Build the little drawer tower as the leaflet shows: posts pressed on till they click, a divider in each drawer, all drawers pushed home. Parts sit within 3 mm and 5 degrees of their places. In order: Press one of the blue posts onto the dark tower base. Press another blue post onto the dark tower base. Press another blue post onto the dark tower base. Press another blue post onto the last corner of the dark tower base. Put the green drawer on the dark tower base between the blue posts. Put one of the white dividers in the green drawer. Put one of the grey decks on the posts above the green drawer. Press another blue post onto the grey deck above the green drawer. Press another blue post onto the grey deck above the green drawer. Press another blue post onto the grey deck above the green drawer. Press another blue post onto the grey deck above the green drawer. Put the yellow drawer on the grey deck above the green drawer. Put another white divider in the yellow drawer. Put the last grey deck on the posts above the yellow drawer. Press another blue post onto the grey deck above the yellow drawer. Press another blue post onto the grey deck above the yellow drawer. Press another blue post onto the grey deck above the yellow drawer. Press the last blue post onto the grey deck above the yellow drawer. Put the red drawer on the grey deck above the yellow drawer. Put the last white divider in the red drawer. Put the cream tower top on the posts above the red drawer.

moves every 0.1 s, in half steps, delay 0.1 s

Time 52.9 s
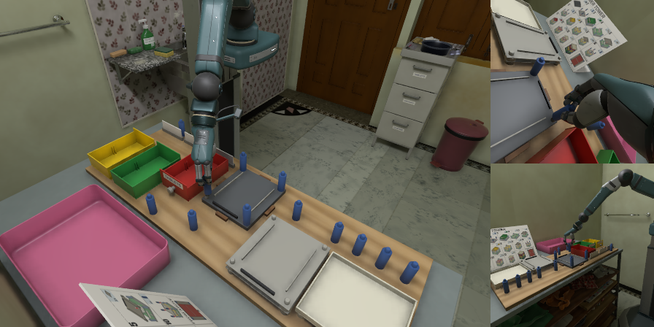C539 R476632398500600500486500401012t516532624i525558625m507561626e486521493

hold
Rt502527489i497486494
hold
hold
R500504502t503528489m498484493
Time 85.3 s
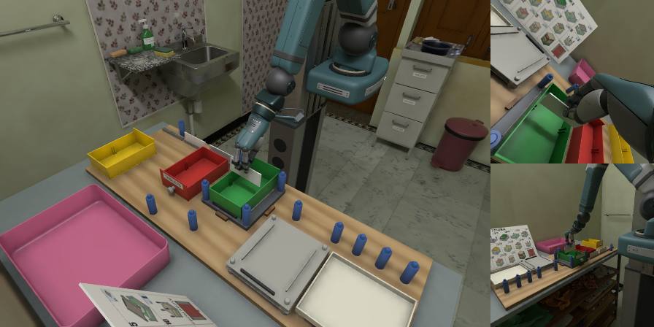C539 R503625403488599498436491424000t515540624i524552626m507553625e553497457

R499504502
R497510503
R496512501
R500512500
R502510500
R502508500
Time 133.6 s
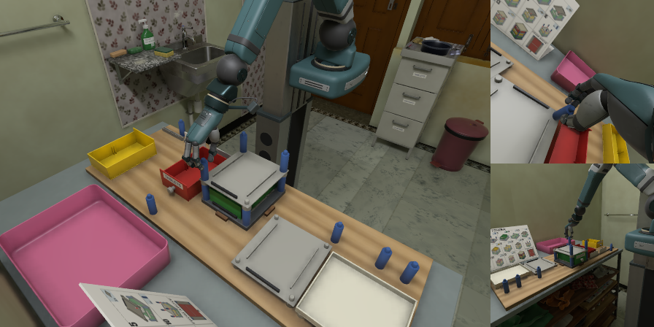C539 R476616399500600500429500429027t514525624i524567625m506569625e537501464

R508456517500500500500i500502500m501501500
R512470534502502500500
R518488549500504500500
R526506568500506500500
R535520584500508500500
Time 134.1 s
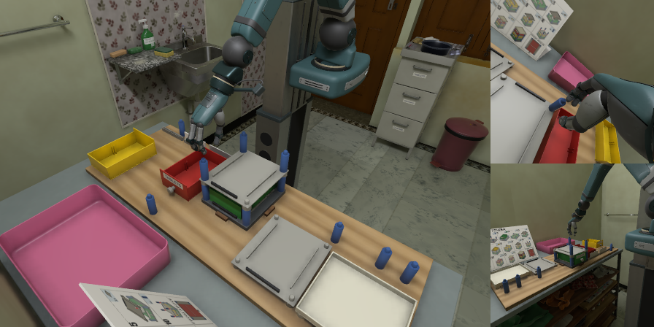C539 R480609407499600500428499431033t515523624i524571625m507571625e542494471

R536528592500510500500
R534534591501512498500
R534542589501512498500
R531550585502510500500
R529556579502510500500
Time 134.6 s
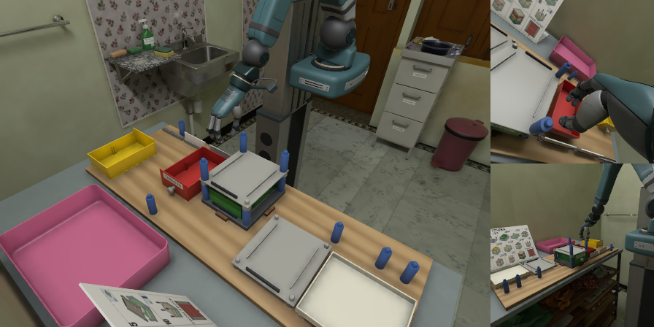C539 R490618431500600500421500439033t515523624i524571625m507571625e545489479

R525558572500510500500
R519546555500508500500
R511532536502506500500
R505516519
hold
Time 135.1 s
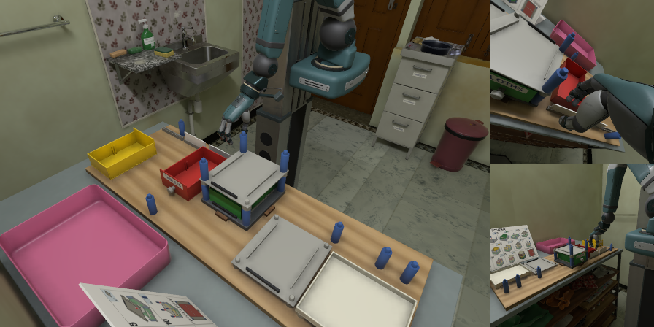C539 R495630446500600500417500445033t515523624i524571625m507571625e538493478

hold
hold
hold
B497500500
R500500500 B489500500
B477500500
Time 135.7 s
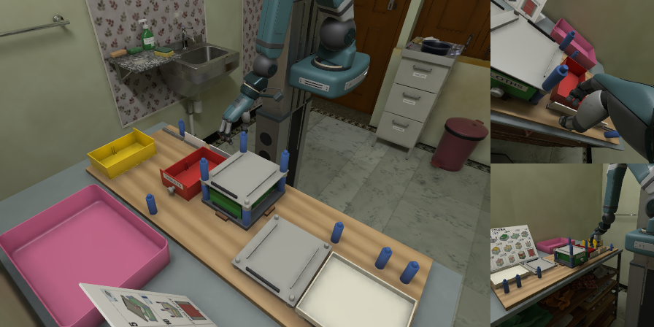C539 R495630447500600501417500445033t515523624i524571625m507571625e537493479

B465500499
B455500499
B447500499
B441500499
B437500499
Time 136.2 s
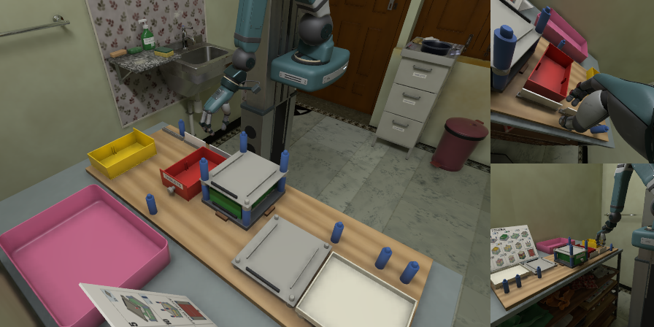C539 R476631461500600501417500445033t515523624i524571625m507571625e521493491

B435500499
B437500499
B441500499
B448500499
B456500500
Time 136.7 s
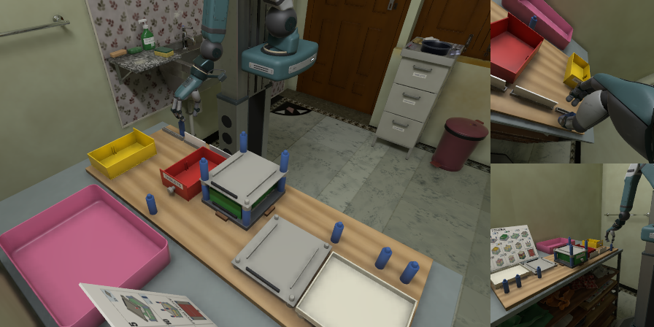C539 R449631482500600500416500445033t515523624i524571625m507571625e494493512

B466500500
B477500500
B489500500
hold
hold
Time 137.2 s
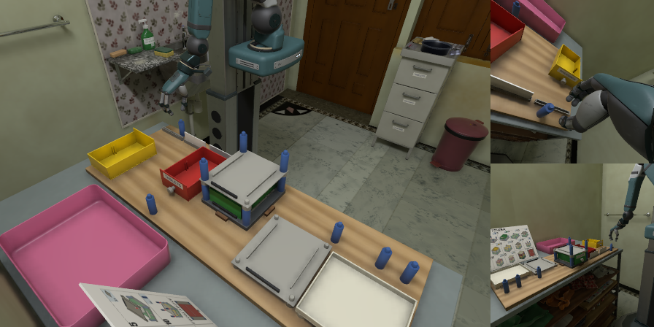C539 R439631491500600500416500445033t515523624i524571625m507571625e482493523

hold
hold
hold
hold
R508510490500498500500
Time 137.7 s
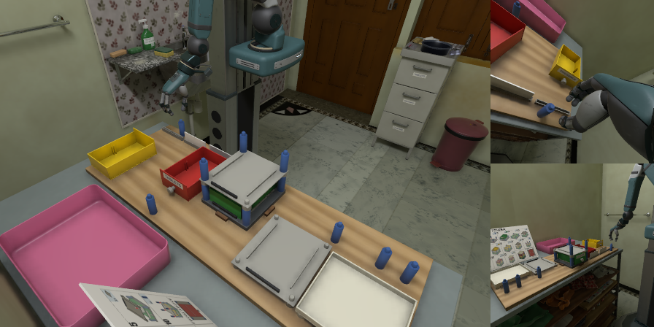C539 R439631491500600500416500445033t515523624i524571625m507571625e482493523

R514520482500494500500
R517530477500492500500
R519538475500492500500t500503500i500497500m500497500
R512538483t500507499
R504532493t500502500
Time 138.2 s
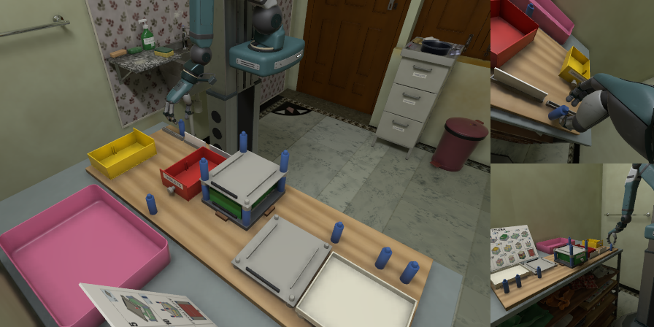C539 R443637486500600500420500441032t515524624i524570625m507571625e478498517

R501518498t501509498i499496499m499496499
R502506500500500500500t500497501i499500500m499500500
Rt500507499i499496499m500496499
Rt499500502i501498501m500497501
Rt500502501i501497501
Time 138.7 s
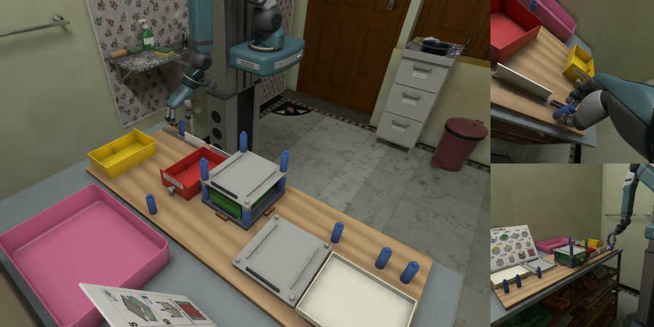C539 R443641485500600500420500440020t515530623i523565625m506566624e475501514

Rt500501501i501497501m500497501
Rt500505500i500495500m500495500
Rt500501500i500494500m500497500
Rm500500499
Rt501514496i499494498m500494498
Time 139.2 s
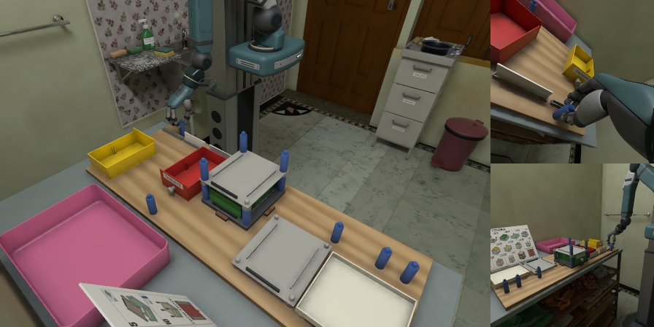C539 R443641485500600500420500440016t515530625i524561626m506562626e475501514

Rt503527490i498490495m500489495
Rt503527489i497490495m499488495
Rt502524491i497489496
hold
Ri498487496m500487495
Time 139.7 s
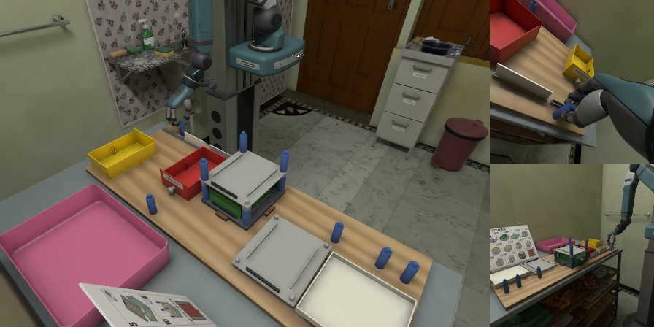C539 R443641485500600500420500440013t516534624i524561625m505562625e475501514

Rt502524491
R500498500m500487494
R500482500t502525490i498487495
R501464498t502526490
R509448487500496500500i497486495m500486494
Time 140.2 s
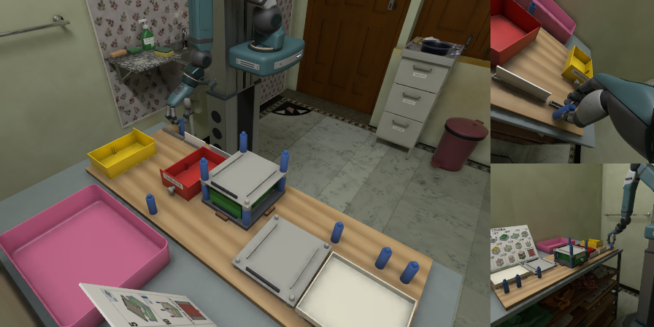C539 R443638485500600500420500440012t516533624i524560626m506562625e476500515

R518440471500490500500t502527489
R531446447500482500500
R542458426500478500500t502528488m499486493
R547470413500474500500t502530487i497484494m499485493
R552480407500474500500t503531486i497484493m499484492
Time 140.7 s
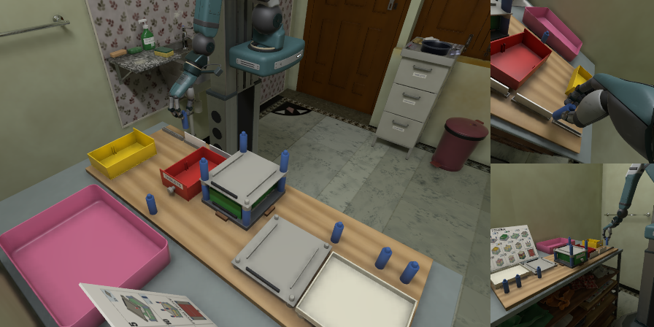C539 R450625473500600500429500429012t516534624i524560626m506562625e490491519

R555484405500474498500
R557484402500474498500
R557482402498476500500
R557482404498478500500
R557484404500478498500
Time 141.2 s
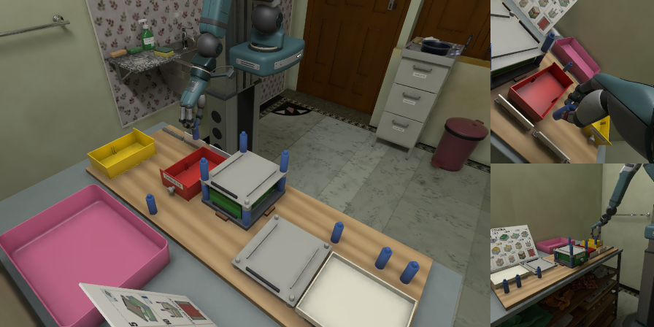C539 R464620448500600500448500414012t516534624i523560625m505561625e498491512

R557486404500478498500
R557484404498480500500
R558484406498482500500
R558484406500482498500t502531487
R556486406500484498500
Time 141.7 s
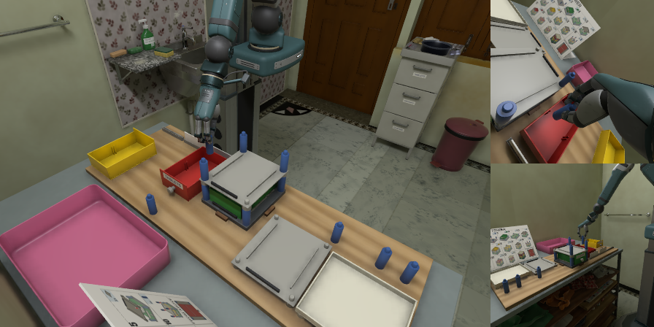C539 R478616423500600501465500406012t516534624i523560625m505561625e503494503

R556486406498484500500
R556488406498484500500
R556490408498486500500
R554490409498488499500
R554490407498488499500t501531486i498484494
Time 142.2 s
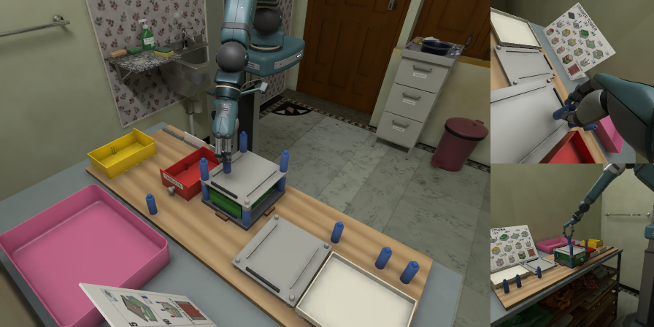C539 R491613400500600501478501402012t515534624i523560625m505561625e508501492

R553492411500488500500
R544496426500490500500
R534500445498494500500
R523510466
R512518483498498500500
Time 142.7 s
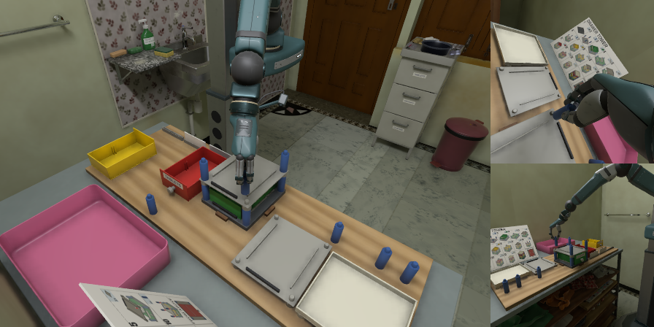C539 R504611378500600501488501401012t515534624i524560625m505562625e513512482

R504514493
R501504498
hold
hold
hold
R500504502498502499500
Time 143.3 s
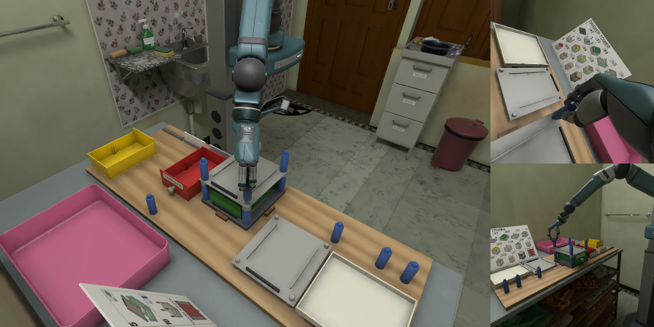C539 R505614376500600500489500401012t515534624i524560625m505562625e513514479

R499508504
R499516504
R499522502
R500522500
R502518501
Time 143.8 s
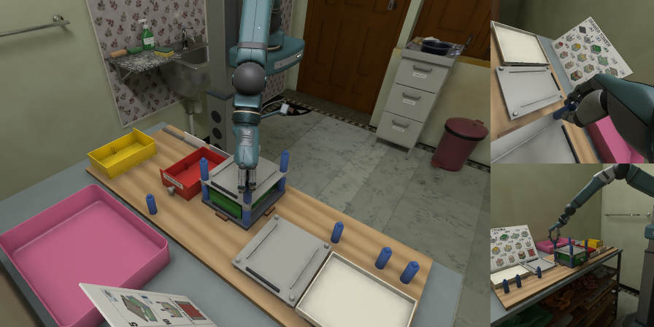C539 R504617377500600499488499401012t515534624i524560625m505562625e513515479

R502516501
R500522502
hold
hold
hold
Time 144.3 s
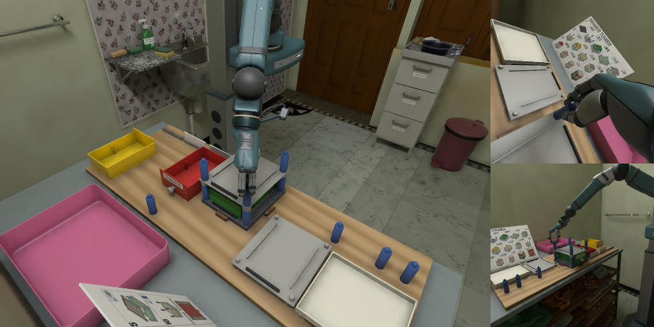C539 R504619376500600498488498401011t515534624i524560625m505562625e513516478

R501508504t501523491i497488496m500488495
R501502504t500508498i499496499m500496499
R500502502t500499500i500501500m500501500
R500498502t500497500i500503500m500503500
R500484502t500495500i500504500m500504500
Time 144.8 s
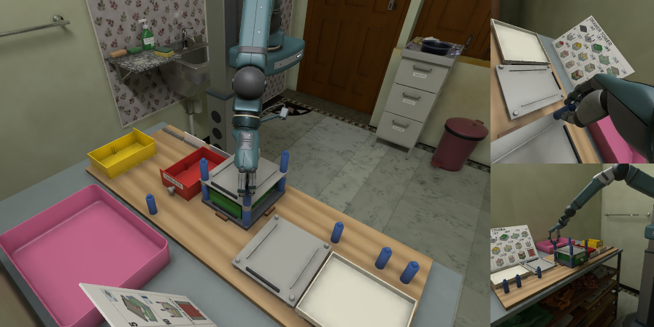C539 R504619377500600499488499401015t515533625i524562626m505564625e513516478

R500466502t500489499i500509499m501509499
R495452505502498501500t500492500m501508500
R488452509505496503500t501501500i499499500m502498500
R477466516506494507500t501513498i499492499m501493499
R464484523509490510500t501505500i500497500m501496500
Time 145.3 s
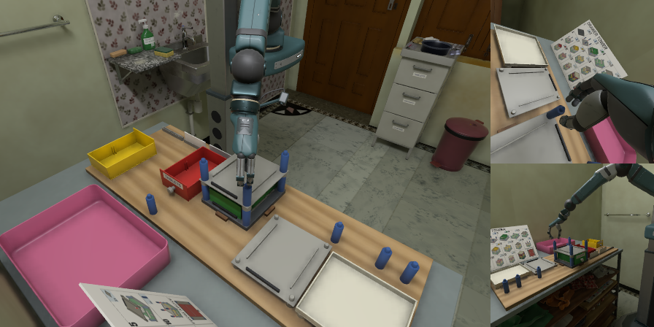C539 R503609378498600501490501401028t515526624i524568625m506570625e513512482

R452494532513486513500t500502500i500497500m500495500
R444498540516484515500t501507498i499497499m500496499
R438498542516484515500t500499500i500498500m500497500
R436498542518484514500t501507498i500497499m500496499
R434498543517482512500t499495502i501503501m500501501
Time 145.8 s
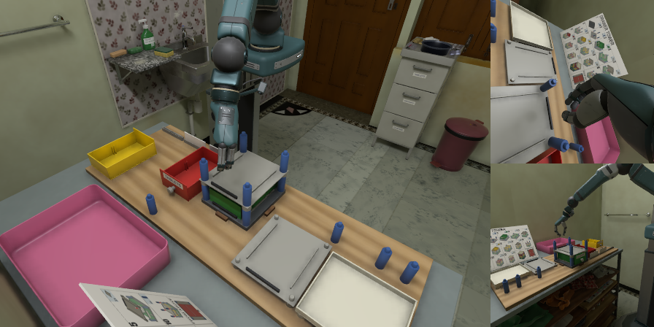C539 R488607388485598512503513401013t516534623i523562625m507563625e508508485

R436500542517482512500t500506499i499498500m500497499
R436502542517482510500t499495502i500502501m500501501
R434504543517482510500m500501501
R436510542516482508500i501501500m500502501
R438518544518482506500t500498500
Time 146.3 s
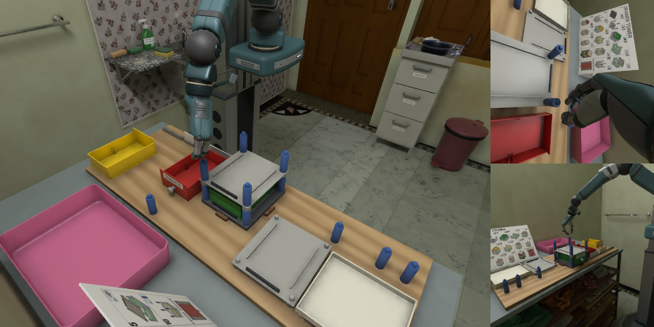C539 R470608400471593524517529406016t515532624i524563625m507563625e502507488

R436526544518482506500
R436530542515482505500
R438530542515482505500
R438530542515482503500
R436530542515482503500
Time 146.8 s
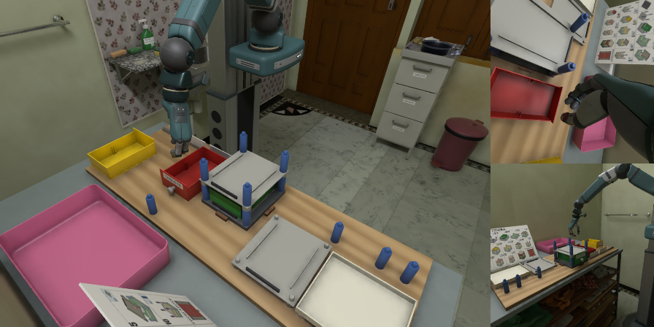C539 R453615412462587532531544416017t515531624i524563625m507563625e494511488

R436530544515482501500
R436528542515482501500
R438528542514482499500
R438530544514482499500
R438530544514482497500
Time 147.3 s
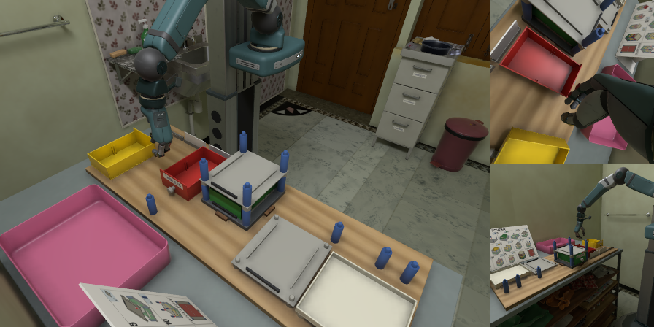C539 R438622422457583536543554428017t515531624i524563625m507563625e485517487

R438528542512482497500
R438528542511482495500
R438528544511482495500
R442528543511482493500
R455522533509486494500
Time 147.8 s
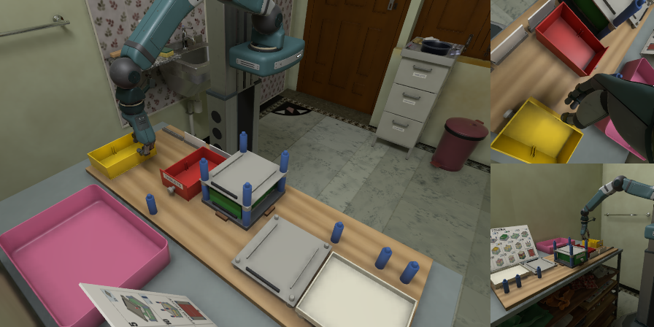C539 R419631435453580538558560445017t515531624i524563625m507563625e474526488

R470514520505492497500
R486506510502496500500
hold
R500500500500500500500
hold
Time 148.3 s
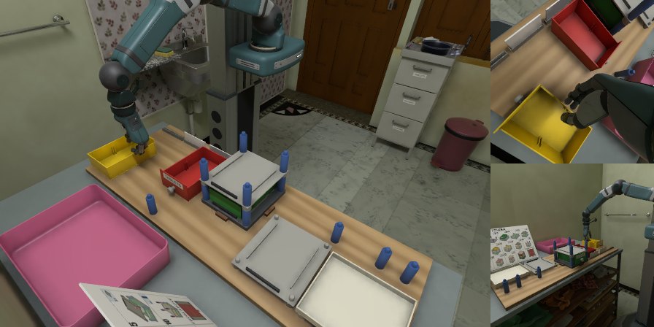C539 R414633439453580537562560450017t515531624i524563625m507563625e469531489

hold
hold
R500510500
R500522498
R499534496
R501542496
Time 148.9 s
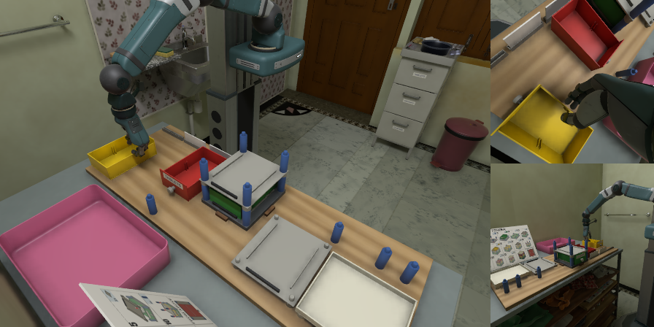C539 R414636439453580538562560450017t515531624i524563625m507563625e469533489

R501538498
R500528500
R500514500
hold
hold
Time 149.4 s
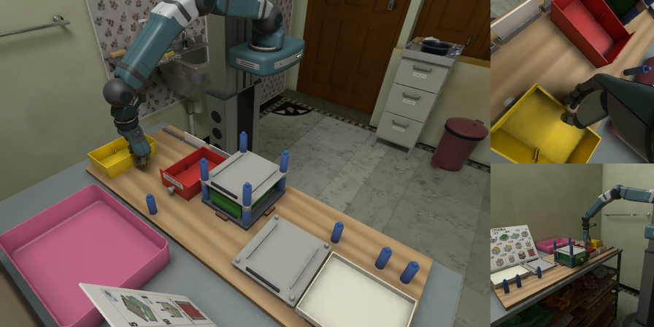C539 R414644438453580538562560450017t515531624i524563625m507563625e468538487

Rt500505500i500496500m500495500
hold
Rt500505500m500495500
Rt500499500i500496500m500494500
Ri500496501m500495500
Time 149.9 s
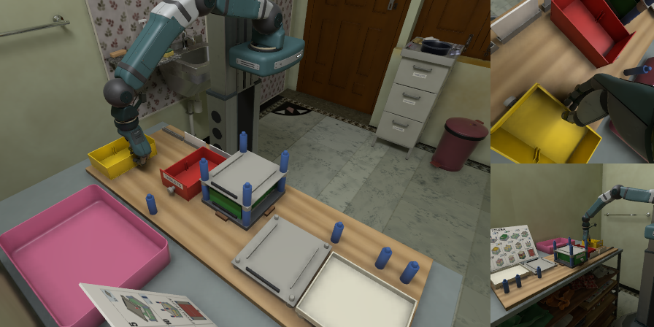C539 R414644438453580537562560450009t515534624i524559625m507558625e468538487

Rm500499500
Ri499495500
Rt500503499i499498499m500498499
Rt501506498i499497498m499495498
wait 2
Rt500505499i500499500
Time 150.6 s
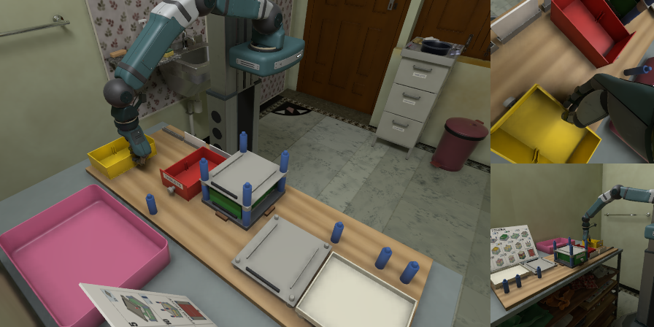C539 R414644438453580538562560450006t515533624i523554625m506555625e468538487

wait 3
R500482500
R502466500
R512458497
R525456492
R546458485
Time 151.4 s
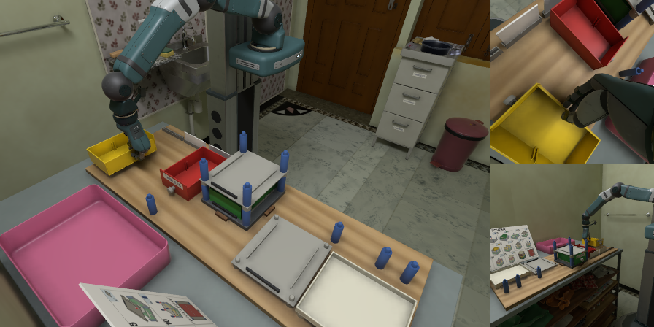C539 R415639438453580537562560450006t515533624i524554625m506554625e469534488

R567460478
R578458475
R584456474498502500500
R586454473
R586454471
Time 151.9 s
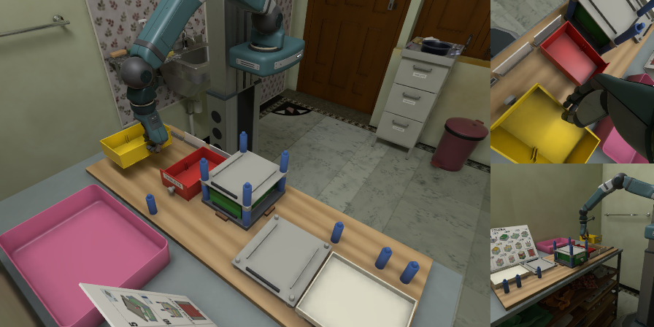C539 R432627432453580537562560449005t515533624i524554625m506554625e480521487

R586454471500500500500
R584456472498500500500
R584456472
R586454473
R586454473500498500500
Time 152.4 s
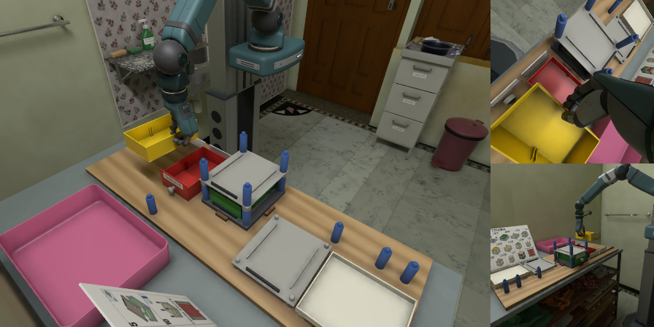C539 R456615424452580536562560448005t515533624i524554625m506554625e493511488

R586456471
R586456471498500500500
R586456471
R588462473
R590474472500500500500
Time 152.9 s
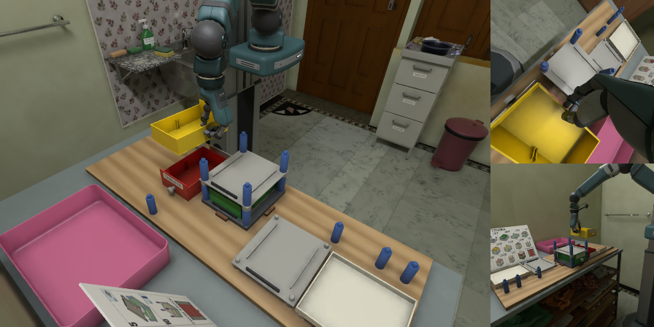C539 R479603417452581534562559448005t515533624i524554625m506554625e505505489

R592484470498498500500
R593492467
R593496469498500499500
R592498470
R584500474
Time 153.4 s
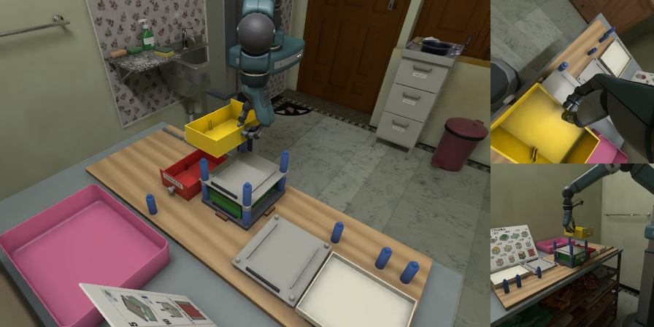C539 R505599408452582532563558448005t515533624i524554625m506554625e516506486

R573500476
R548506484
R523510492t499505499i500499500
R508508498
R502502500498502500500
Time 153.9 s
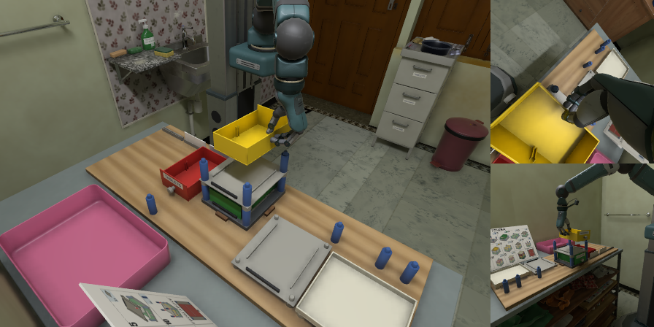C539 R521600403453582532563557448006t515533624i524554625m506554625e523510482

hold
R500498500500500500500
hold
hold
R498506500498496500500
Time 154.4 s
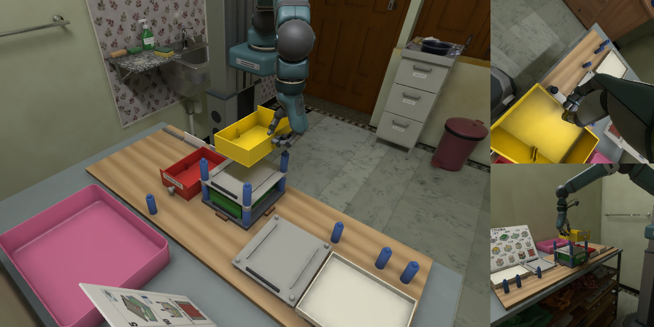C539 R521600403453582532563557447005t514533624i524554625m506554625e523510482

R496516501498494500500
R496530501498496500500
R498544500498498500500
R500554502
R500556502
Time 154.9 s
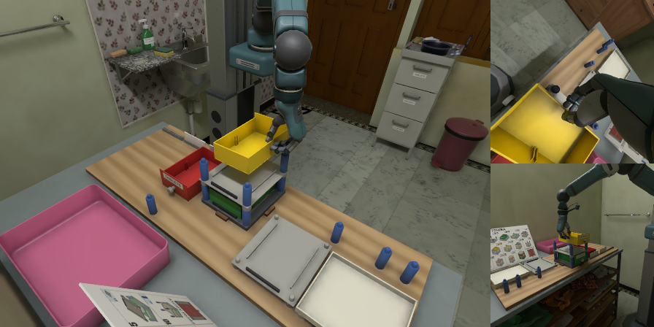C539 R521607403452583529564556448005t514533624i524554625m506554625e523512481

R500544500
R500530500
R500516500
R500504500
hold
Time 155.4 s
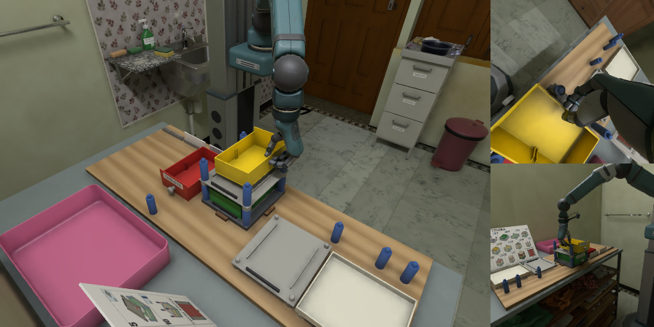C539 R521617403452583529564556448005t514533624i524554625m506554625e523516478

hold
hold
R500504500498498500500
R500508500
R500512500
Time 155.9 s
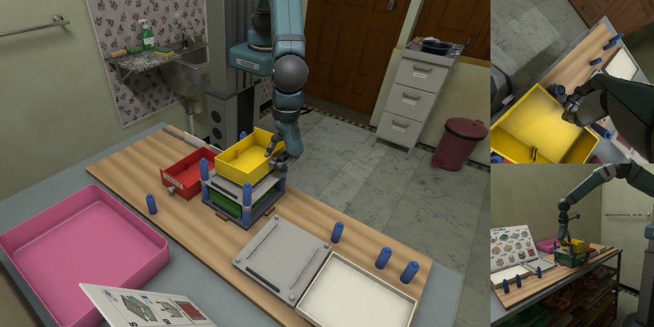C539 R521617403452583529564556448005t514533624i524554625m506554625e523516478

R500514500
R497512497
R496506493502500501500
R493502489504500501500t501505499
R491502488504500501500
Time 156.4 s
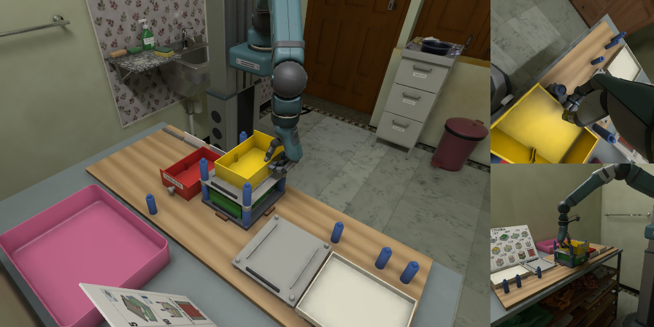C539 R520621402451583529565556448005t514534624i524554625m506554625e523518477

R488504482506500501500
R487502479
R489502480
R490500486
hold
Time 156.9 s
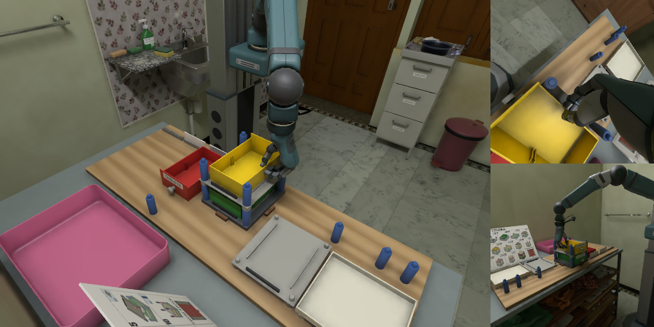C539 R517621397451581532565558450005t515534625i524554625m506554625e522524473

hold
hold
R498500499500498500500
R495500497
R495500497500498500500
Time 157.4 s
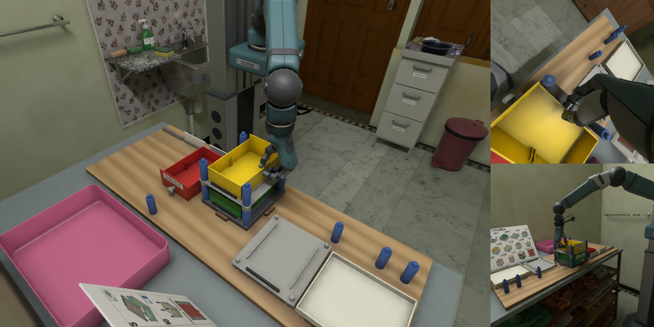C539 R516621397451581531565558451005t515534625i524554625m506554625e521525472

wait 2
Rt499504499m500498500
Rt500501500i500499500m500499500
Rt500499500i500501500m500501500
Rt500497500i500503500m500504500
Rt500495500i500506500m500506500
Rt500495500i500509500m500508500
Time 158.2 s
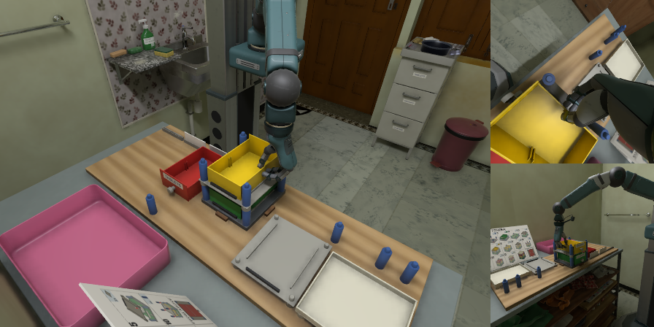C539 R516621396451581531565558451009t515532625i524556625m506556625e521526472

Rt500499500i500507500
Ri500504500
R500496500i500501500
R500480500
R500464500
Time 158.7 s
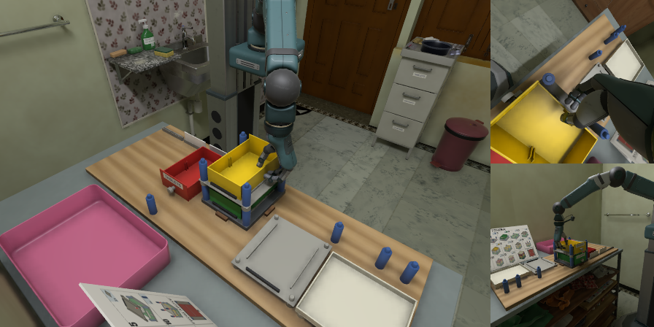C539 R516621396451581531565558451018t515530625i524564625m506563625e521526472

R495452505500502500500
R490450511498506500500t500502499i500499500
R480466521494514499500
R471486534492520500500t500501500i500499500
R462498546487526499500
